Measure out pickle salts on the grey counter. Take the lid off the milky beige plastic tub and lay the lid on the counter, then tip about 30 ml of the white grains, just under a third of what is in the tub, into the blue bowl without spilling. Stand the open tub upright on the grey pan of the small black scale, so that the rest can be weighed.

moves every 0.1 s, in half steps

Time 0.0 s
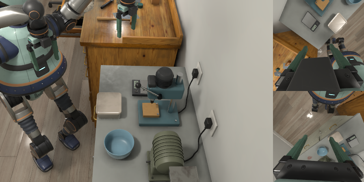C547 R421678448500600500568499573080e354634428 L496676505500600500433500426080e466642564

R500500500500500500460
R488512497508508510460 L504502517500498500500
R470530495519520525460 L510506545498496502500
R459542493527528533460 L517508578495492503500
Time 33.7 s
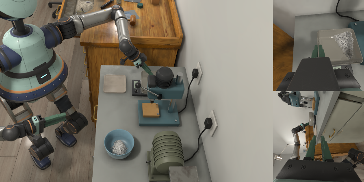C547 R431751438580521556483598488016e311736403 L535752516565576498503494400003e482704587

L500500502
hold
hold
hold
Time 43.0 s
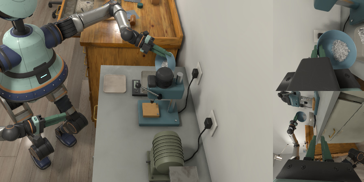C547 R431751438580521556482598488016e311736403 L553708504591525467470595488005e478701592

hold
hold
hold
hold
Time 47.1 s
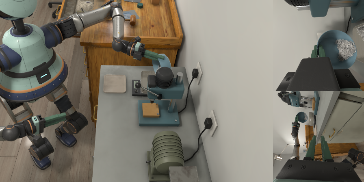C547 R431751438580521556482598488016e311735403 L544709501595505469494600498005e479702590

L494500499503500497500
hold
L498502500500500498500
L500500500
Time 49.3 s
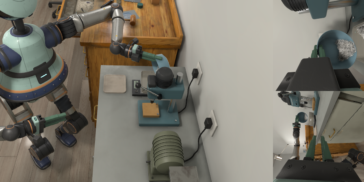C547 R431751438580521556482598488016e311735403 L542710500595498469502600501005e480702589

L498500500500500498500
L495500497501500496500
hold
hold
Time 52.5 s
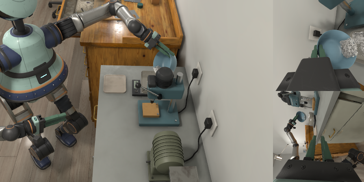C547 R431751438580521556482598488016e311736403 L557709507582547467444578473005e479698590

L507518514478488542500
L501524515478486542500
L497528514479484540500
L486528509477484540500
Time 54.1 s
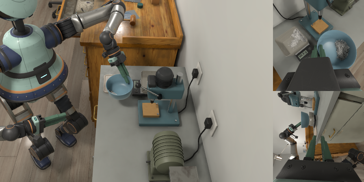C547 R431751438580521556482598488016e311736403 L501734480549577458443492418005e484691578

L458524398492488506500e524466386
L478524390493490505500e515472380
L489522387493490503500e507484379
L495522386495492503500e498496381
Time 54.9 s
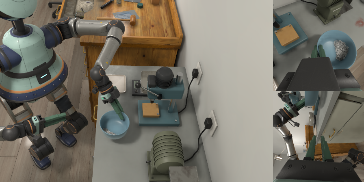C547 R431751438580521556482598488016e311736403 L498744434551576460454485413005e484688527

L532520405
L526524430e476526441
L520530455e482520461
L514528476
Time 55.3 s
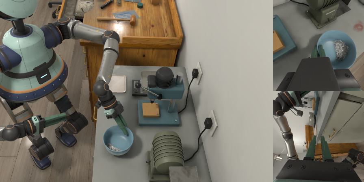C547 R431751438580521556482598488016e311736403 L504750418551576460453485413005e479694513

L509524490
L505514497
hold
hold
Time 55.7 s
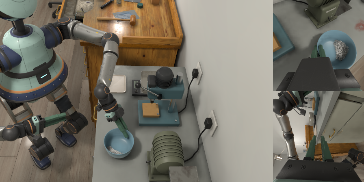C547 R431751438580521556482598488016e311736403 L504753417551576460453485413005e478696511

hold
hold
hold
hold
L500504500
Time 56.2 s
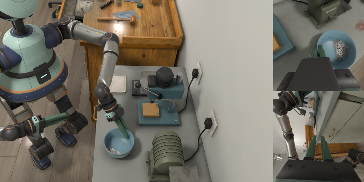C547 R431751438580521556482598488016e311736403 L504753417551576460453485413005e478696511

L500508500
L500510500
L500508500
L500508500
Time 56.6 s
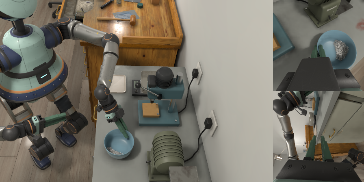C547 R431751438580521556482598488016e311736403 L504755417551576460453485413005e478697511

L500510500
L500500500
hold
hold
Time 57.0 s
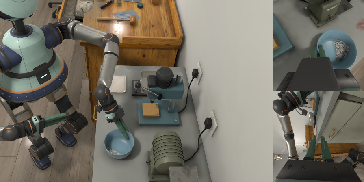C547 R431751438580521556482598488016e311736403 L504755417551576460453485413005e479697511

hold
hold
hold
L500500500500500500525
hold
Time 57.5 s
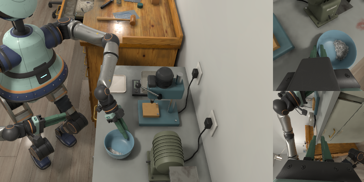C547 R431751438580521556483598488016e311736403 L504755417551576460453485413016e479697511

hold
hold
L500498502
L492486506
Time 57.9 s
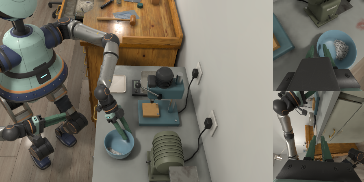C547 R431751438580521556483598488016e311736403 L504755417551576460453485413030e479697511

L482472514
L471456528500498500500
L464446541500496500500
L466442566502492500500e511452543
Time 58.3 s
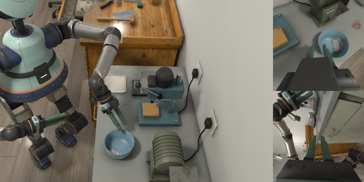C547 R431751438580521556483598488016e311736403 L498746423551576460454485412030e480692516

L471446592504484499500
L474452607506480499500
L478458614508478500500
L491466619508478500500e507468567
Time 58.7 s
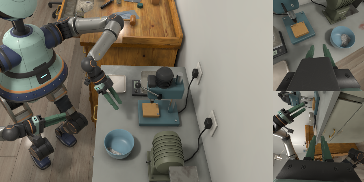C547 R431751438580521556483598488016e311736403 L492734448557577471468489406030e483682529

L505474624508476500500e507474576
L520488621508478500500e510490580
L534496621506480499500e512502591
L540500622506482499500e508512598
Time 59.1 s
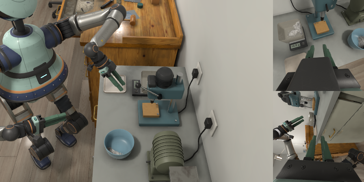C547 R431751438580521556483598488016e311736403 L497731474562577483482493402030e485680548

L542502622506482499500e502518599
L539502618506482499500e496524598
L541502616506482499500e490530596
L551508608506484499500e485538591
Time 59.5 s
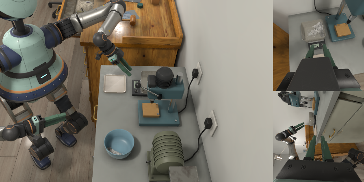C547 R431751438580521556483598488016e311736403 L506732500563577494495496400030e485685570

L563518601506484499500
L569526577504486499500
L568532550504490499500
L557526527504494499500
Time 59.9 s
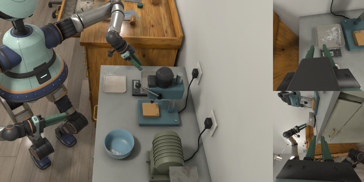C547 R431751438580521556482598488016e311736403 L521738514564577502503499400030e481694584

L543520520502496498500
L524510512
L509504504
hold
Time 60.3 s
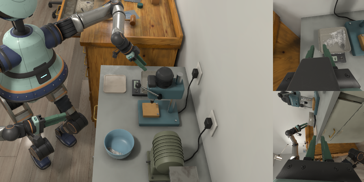C547 R431751438580521556483598488016e311736403 L525740517564577503505500400030e481696586

hold
L511514498496498499500
L521528497494498501500
L531536497494498501500
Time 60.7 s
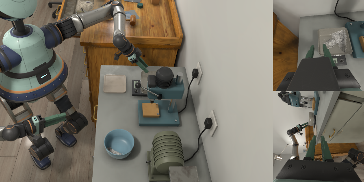C547 R431751438580521556482598488016e311736403 L528744516564577501506497400030e481697586

L533538497
L529536498496500499500
L523528499e500498500
L518522502e501496496
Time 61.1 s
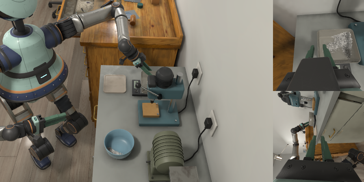C547 R431751438580521556482598488016e311736403 L534751516564577500506495400030e482699586

L513514499e503504495
L506510501e501502496
hold
hold
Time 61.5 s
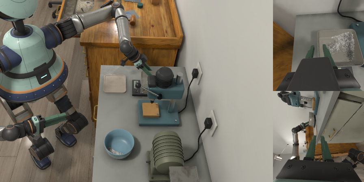C547 R431751438580521556482598488016e311736403 L536752516564577500506495400030e482699585

L500498500500500500470
hold
hold
hold
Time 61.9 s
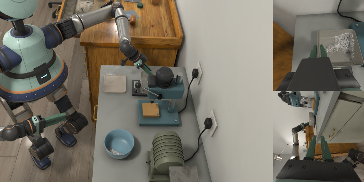C547 R431751438580521556483598488016e311736403 L536752516564577500506495400007e482699585

hold
hold
hold
hold
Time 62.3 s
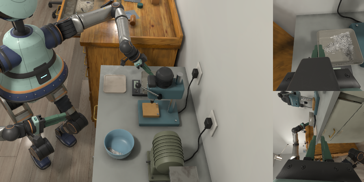C547 R431751438580521556482598488016e311736403 L536752516565576499506494400003e482699585

hold
L498488500
L497474497
L495462495
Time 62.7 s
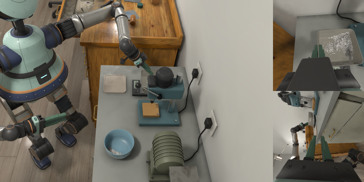C547 R431751438580521556482598488016e311736403 L535749516564577500506495400003e482698585

L495458495
L495464495
L495474495
L497486497
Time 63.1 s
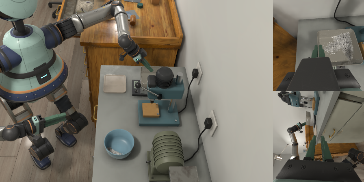C547 R431751438580521556483598488016e311736403 L534742515564577500506495400003e482696585

L498494500
hold
hold
hold
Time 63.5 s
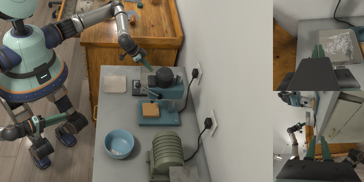C547 R431751438580521556483598488016e311736403 L534742515564577500506495400003e482696585

hold
L500504500
L500508500
L500510500
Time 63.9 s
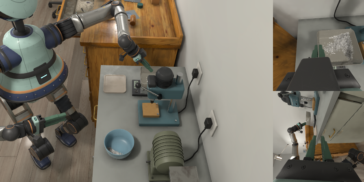C547 R431751438580521556482598488016e311736403 L534743515564577500506495400003e482696585

L500510500
L500510500
L500512500
L500512500
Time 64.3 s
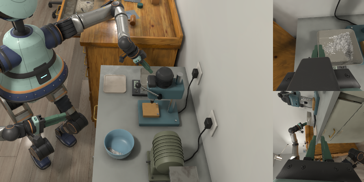C547 R431751438580521556482598488016e311736403 L534745515564577500506495400003e482697585

L500510500
L500510500
L500510500
L500512500
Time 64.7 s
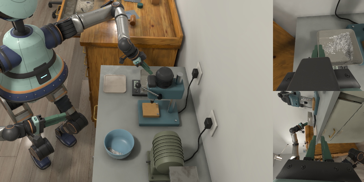C547 R431751438580521556482598488016e311736403 L534748515564577500506495400003e482698585

L498512500
L498512500
L500510500
L500510500
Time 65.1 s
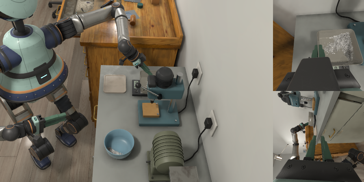C547 R431751438580521556482598488016e311736403 L534750515564577500506495400003e482698584

L500510500
L500510498
L500510498
L498512500
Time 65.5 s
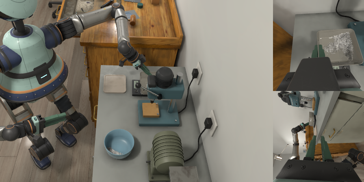C547 R431751438580521556483598488016e311736403 L534752514565576499506494400003e482699584

L500498502
hold
hold
hold
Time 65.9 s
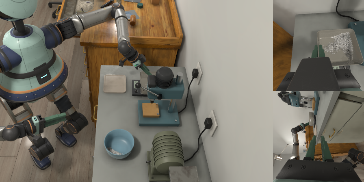C547 R431751438580521556482598488016e311736403 L534752514564576500506495400003e482699584

hold
hold
L500500500500498500521
hold
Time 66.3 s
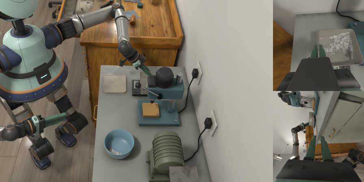C547 R431751438580521556483598488016e311736403 L534752514564576500507495400011e482699584

hold
hold
hold
hold
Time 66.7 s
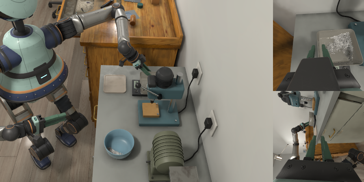C547 R431751438580521556483598488016e311736403 L534752514564576500507495400024e482699584

L494492501
L482478500
L467462499
L455450498
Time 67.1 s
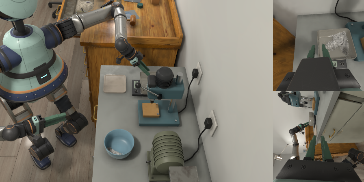C547 R431751438580521556483598488016e311736403 L530747514564576500507494400024e482698585

L444440495
L432438491
L425440485
L422442482e502458474
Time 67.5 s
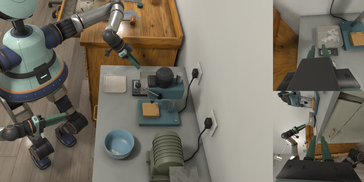C547 R431751438580521556483598488016e311736403 L514732512565576500506494400024e482694584

L428450484
L438458484
L458472488502500502500
L481488496
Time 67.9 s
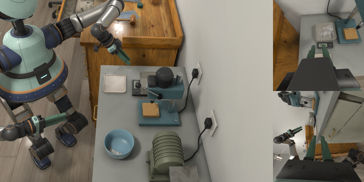C547 R431751438580521556483598488016e311736403 L502725509564576500506495400024e482686578

L496498499
hold
hold
R500500500500500500540 L500500500500500500540
R500500500500500500540 L500500500500500500540
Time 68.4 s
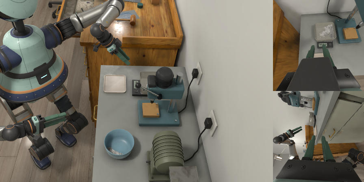C547 R431751438580521556482598488026e311736403 L502725509564577500507495400032e482686578

R500500500500500500540 L500500500500500500540
R500500500500500500540 L500500500500500500540
R500500500500500500540 L500500500500500500535
hold
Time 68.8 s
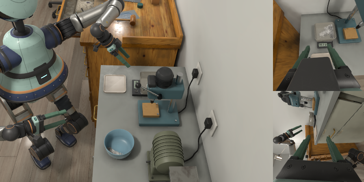C547 R431751438580521556483598488062e311736403 L502725509564577500507495400068e482686578

hold
hold
hold
hold
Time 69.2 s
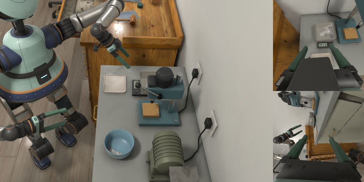C547 R431751438580521556483598488080e311736403 L502725509564577500507495400080e482686578

hold
hold
hold
hold
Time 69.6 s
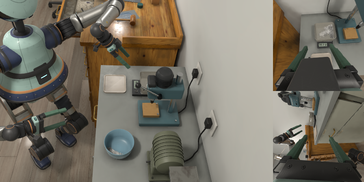C547 R431751438580521556483598488080e311736403 L502725509564577500507495400080e482686578

hold
hold
hold
hold
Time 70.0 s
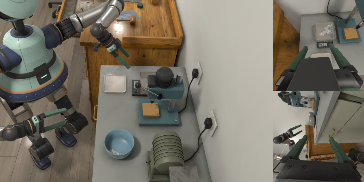C547 R431751438580521556483598488080e311736403 L502725509564577500507495400080e482686578

done
